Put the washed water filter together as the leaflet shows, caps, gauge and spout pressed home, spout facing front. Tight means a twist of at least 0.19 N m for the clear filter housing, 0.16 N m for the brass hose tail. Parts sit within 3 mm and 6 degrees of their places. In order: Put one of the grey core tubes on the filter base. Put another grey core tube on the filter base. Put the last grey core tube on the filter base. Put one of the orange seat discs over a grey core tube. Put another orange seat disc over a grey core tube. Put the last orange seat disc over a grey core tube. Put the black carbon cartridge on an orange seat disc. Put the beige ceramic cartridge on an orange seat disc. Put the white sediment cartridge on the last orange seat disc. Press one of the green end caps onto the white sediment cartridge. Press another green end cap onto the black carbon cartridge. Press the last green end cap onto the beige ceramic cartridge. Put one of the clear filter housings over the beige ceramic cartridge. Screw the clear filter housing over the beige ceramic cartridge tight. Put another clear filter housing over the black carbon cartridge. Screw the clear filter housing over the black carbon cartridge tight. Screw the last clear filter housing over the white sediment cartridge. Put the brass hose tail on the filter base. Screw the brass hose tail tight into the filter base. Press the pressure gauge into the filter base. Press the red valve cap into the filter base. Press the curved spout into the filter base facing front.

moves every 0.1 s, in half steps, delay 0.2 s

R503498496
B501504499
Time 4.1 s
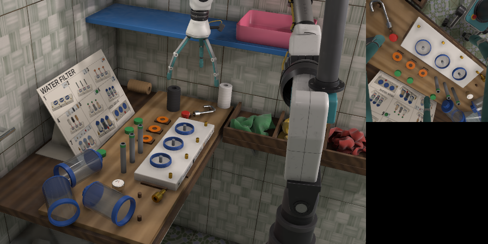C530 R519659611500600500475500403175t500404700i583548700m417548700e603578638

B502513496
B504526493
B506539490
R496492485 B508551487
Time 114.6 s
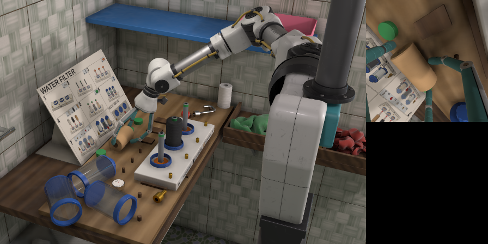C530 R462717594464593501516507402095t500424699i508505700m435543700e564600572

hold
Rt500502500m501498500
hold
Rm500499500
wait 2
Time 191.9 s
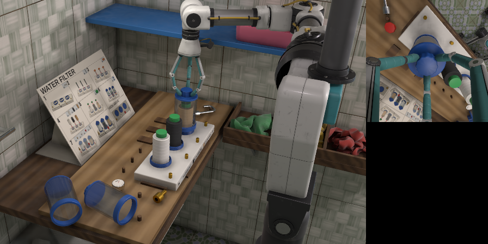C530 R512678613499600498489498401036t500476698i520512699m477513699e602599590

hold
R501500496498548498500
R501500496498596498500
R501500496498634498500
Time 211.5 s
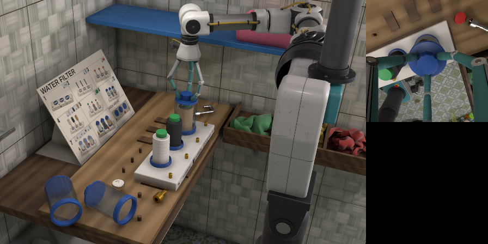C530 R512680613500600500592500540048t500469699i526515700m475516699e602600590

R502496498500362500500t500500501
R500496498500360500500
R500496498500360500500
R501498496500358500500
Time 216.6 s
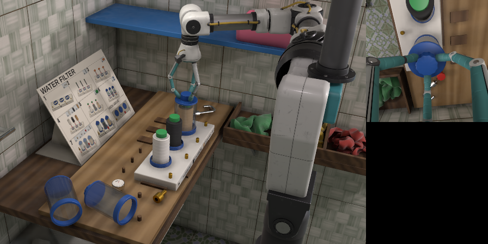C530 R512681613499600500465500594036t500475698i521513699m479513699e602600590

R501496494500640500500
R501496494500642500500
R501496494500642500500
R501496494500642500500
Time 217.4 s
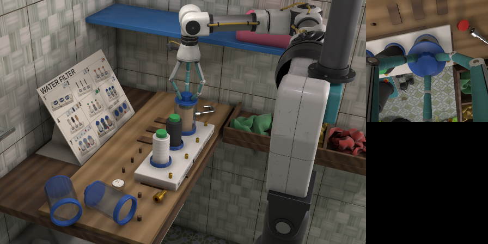C530 R512681613500600501594499533036t500475698i521512699m480513699e601601590

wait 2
R501496496500500500500i465481485m532480486
hold
Rt500512497i482490494m517489494
R501496496500502500500t500501500i500500501m501500500
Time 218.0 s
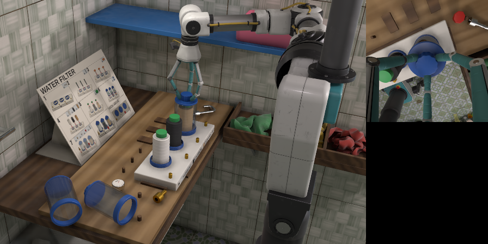C530 R512681613500600501597500526037t500474698i521513699m479513699e602601590

Rt500499500i501500500m499501500
R501496496500500500500t500499500i501501500m499501500
Rt500498500i501501499m499500500
R501498496500498500500t500498500i501501500m498501500
R501498496500474500500t500496500i503501500m497501500
R501498496500430500500t500499500i502501500
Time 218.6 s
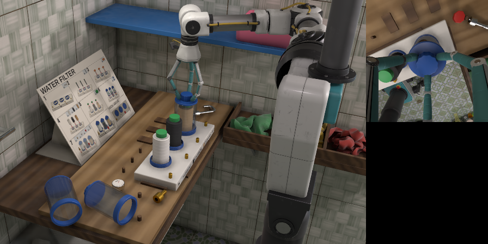C530 R512681613500600501597500526042t500472698i524515699m478515699e601601590

R500496498500392500500e502492502
R502496498500370500500t500499500i502501500m498501500
R502496498500364500500t500498501m497501500
R503498496500362500500i502501500
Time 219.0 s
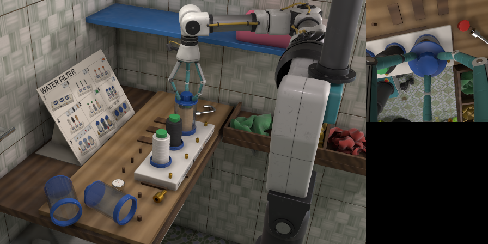C530 R512681613500600500578500562047t500470699i526516699m475516699e601600590

R501496496500362500500t500499501
R500496498500362500500
R500496498500386500500
R502498498500430500500
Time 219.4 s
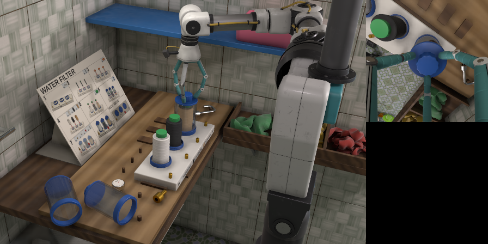C530 R512681613500600500509500600052t500468700i528517699m472517699e602600590

hold
R503496496500492500500
R501496496
hold
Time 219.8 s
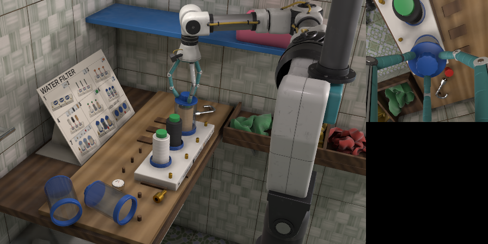C530 R512681613500600500469500595052t500468700i528517699m472517699e602600590

Rt500503500i498498500m502498500
Rt500506500i496497500m503497500
Rm504497500
Rt500506500i496498500m504498500
Rt500506500i496498500m504498500
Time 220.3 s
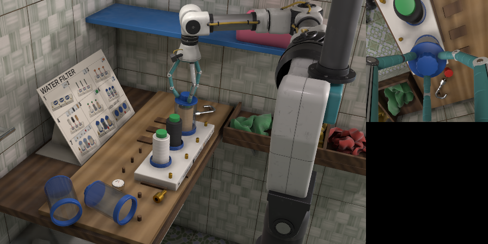C530 R512681613500600500468500595045t500472700i526515699m474515699e602600590

Rt500501500i496498500m504498500
Rt500506498i494497498m506497498
Rt500516495i481489494m519489494
Rt500526491i469482488m531482488
Rt500529489i466480485m534480485
R500496498500506500500t500528490
R500496498500536500500
R500496498500570500500t500527491
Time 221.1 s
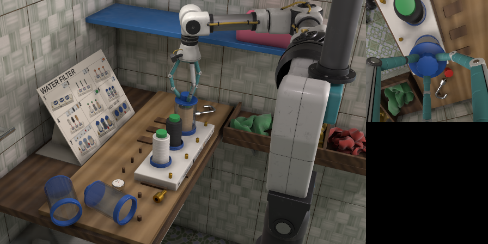C530 R512681613500600500468500595036t500477699i522512699m478513699e602600590

R500496498500596500500m533480486
R500496498500604500500
R502496498500598500500
R502496498500590500500
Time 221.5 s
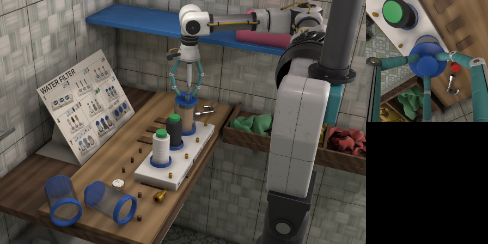C530 R512681613500600500507500600036t500477699i522512699m478513699e601600590

R502496498500582500500i465482485
R502496498500578500500
R502496498500578500500
R502496498500578500500i464484485m531478486
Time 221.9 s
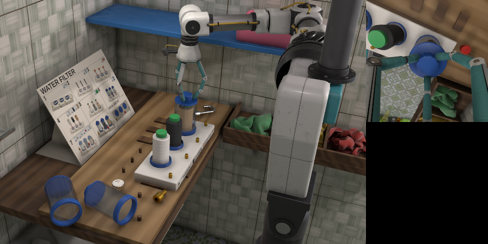C530 R512681613500600500557500582036t500477699i523511699m479514699e601601590

R502496498502578500500
R502496498502574500500i461487485m528475487
R502498498500500500500i460489485m526474487
hold
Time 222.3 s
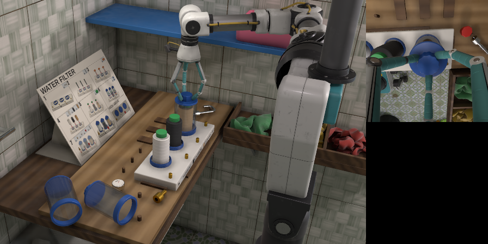C530 R512681613500600500587500550036t500477699i525509699m482516699e602601590

Ri457492485m523471487
hold
R503496496t500526491i459488484m527474486
Rt500525491i463485485m528478487
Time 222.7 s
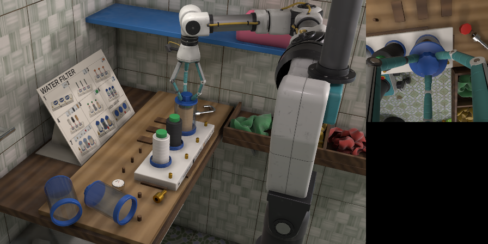C530 R512681613500600500584500555036t500477699i524511699m480514699e602601590

Rt500512497i481494495m513488496
R503496496500504500500t500500501i500500501m500500501
Rt500499500i501501500m499500500
R503498496500502500500t500499500m498501500
R501498496500498500500t500499499i500502499
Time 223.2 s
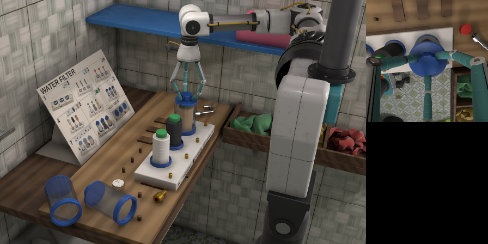C530 R512681613500600500584500554040t500475700i526511700m479515700e602601590

Rt500498500i501502500m497501500
R501486496500496500500t500490500i507507500m492503500
R499468494500494500500t500489500i508507500m491503500
R484460482498484502500i505504500
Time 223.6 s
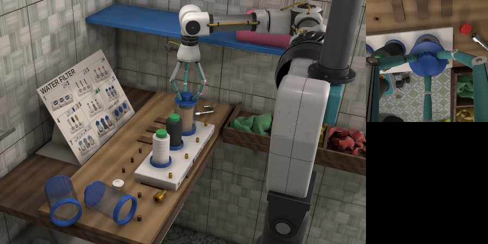C530 R512681613500600500583500555048t500471699i528514699m475517699e602601590

R465466463498470502500t500497500i501501500
R440486441493454503500i499500500
R418502421493440503500m499500500
R406514410491432505500
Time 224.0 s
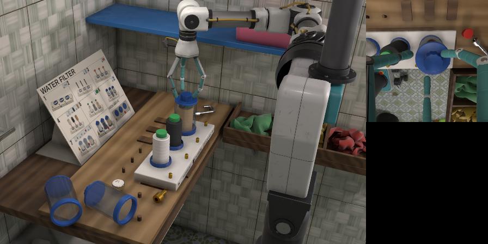C530 R507676608499600498574502567062t500462699i533519699m468519699e598602591

R401522405493426507500
R399526404493426507500e411540499
R399528404493426509500
R396528406492426511500
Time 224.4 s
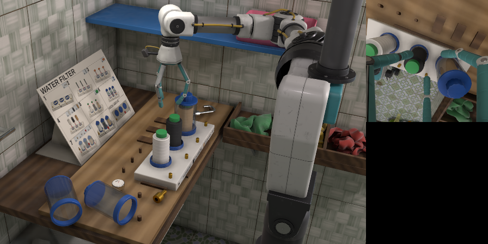C530 R491680593498600493541507591062t500462699i533519699m468519699e584609591

R398528408492426511500
R398528408492426513500
R398528408492426513500
R396528408494426515500
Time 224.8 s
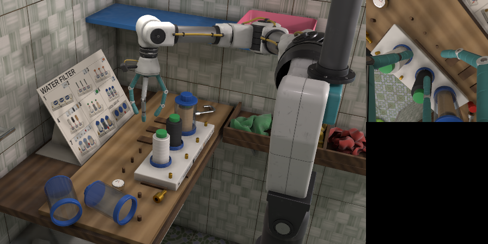C530 R473685577497599487497513599062t500462699i533519699m468519699e567616589

R396528410494426515500e402526466
R394528410495426518500e401524459
R394526410495428520500
R394524410495428520500
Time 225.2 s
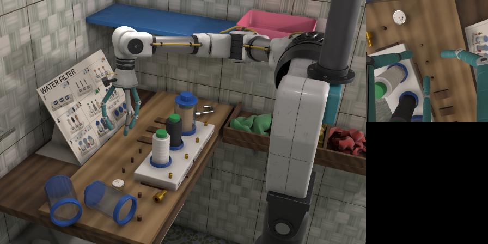C530 R455690561496598481454515588062t500462699i533519699m468519699e550621583

R394524410495428521500
R394522412495426521500
R394520412497428524500
R394514412497428524500
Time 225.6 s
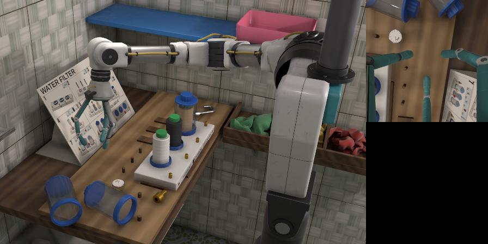C530 R436695546494597475421511560062t500462699i533519699m468519699e532625573

R398512412497430524500
R411506420497440522500
R429502433497452518500
R456498453500470514500
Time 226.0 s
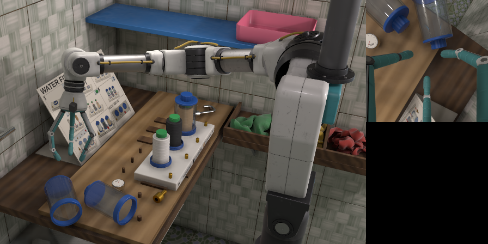C530 R418697531493595469403500523062t500462699i533519699m468519699e516626559

R479496475501484508500
hold
hold
hold
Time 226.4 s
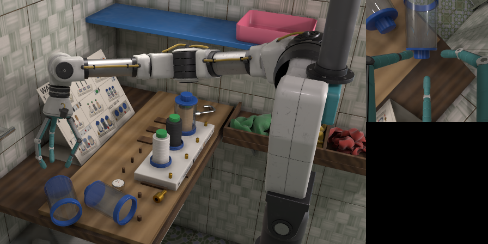C530 R412697525492594468401495509062t500462699i533519699m468519699e511626554

R502518498500502500500e496500497
R502538498
R502566498
R501578496500502500500
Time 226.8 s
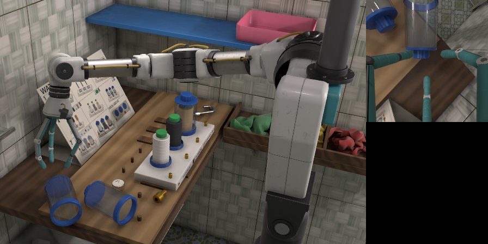C530 R412700526492594468401495510062t500462699i533519699m468519699e511626554

R503578496
R503562496
R503538496
hold
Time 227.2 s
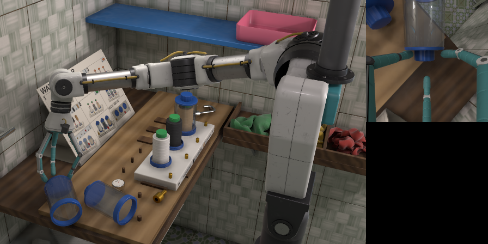C530 R412713525492594468401495511062t500462699i533519699m468519699e510631550

hold
R502498498
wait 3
Rt500505500i494497500
Rt500505501i495497501
Rt500505501i495497501
